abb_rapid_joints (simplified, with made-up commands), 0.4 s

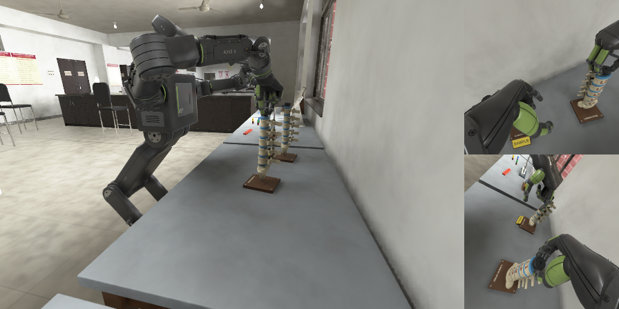R joints 115 48 -100 97 121 -62 -23, 481 -140 292, 0 0 -100, 37 93 0, 22, tips 15 29 124, 24 66 125, 6 66 124, -10 40 59, -21 39 54. L joints 98 48 -77 121 76 -70 80, 455 72 291, -3 -41 -91, -100 8 0, 32, tips 15 -14 124, 15 -79 125, 7 -44 74, -10 -40 66, -22 -40 59. Torso joints 377. Base. Camera 565 -941 391, -24 92 -31, 97 25 -1
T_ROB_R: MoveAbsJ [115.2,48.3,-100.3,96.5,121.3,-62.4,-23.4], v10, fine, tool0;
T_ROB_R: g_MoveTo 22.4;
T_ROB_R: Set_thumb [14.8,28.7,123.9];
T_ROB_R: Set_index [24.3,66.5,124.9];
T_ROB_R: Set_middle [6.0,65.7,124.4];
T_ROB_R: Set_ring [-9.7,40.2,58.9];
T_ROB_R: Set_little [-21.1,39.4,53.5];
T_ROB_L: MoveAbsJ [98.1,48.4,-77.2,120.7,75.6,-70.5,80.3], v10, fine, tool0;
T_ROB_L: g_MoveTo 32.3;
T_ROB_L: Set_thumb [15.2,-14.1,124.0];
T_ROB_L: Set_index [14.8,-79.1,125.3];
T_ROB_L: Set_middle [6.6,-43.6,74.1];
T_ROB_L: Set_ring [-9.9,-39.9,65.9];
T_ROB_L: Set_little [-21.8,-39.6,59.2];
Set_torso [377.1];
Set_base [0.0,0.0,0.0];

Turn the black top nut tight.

T_ROB_R: MoveAbsJ [130.4,47.0,-115.1,112.0,94.4,-55.1,38.8], v200, fine, tool0;
T_ROB_R: g_MoveTo 7.4;
T_ROB_R: Set_thumb [17.7,45.6,118.9];
T_ROB_R: Set_index [22.8,57.4,123.0];
T_ROB_R: Set_middle [6.0,60.5,123.1];
T_ROB_R: Set_ring [-10.6,41.9,56.5];
T_ROB_R: Set_little [-21.3,41.1,51.3];
T_ROB_L: MoveAbsJ [98.0,48.4,-77.3,120.7,75.5,-70.4,80.2], v10, fine, tool0;
T_ROB_L: g_MoveTo 32.6;
T_ROB_L: Set_thumb [15.2,-13.8,124.6];
T_ROB_L: Set_index [14.8,-79.2,125.3];
T_ROB_L: Set_middle [6.7,-43.6,74.3];
T_ROB_L: Set_ring [-9.9,-40.3,65.6];
T_ROB_L: Set_little [-21.7,-39.6,59.2];
Set_base [0.0,-0.1,0.0];
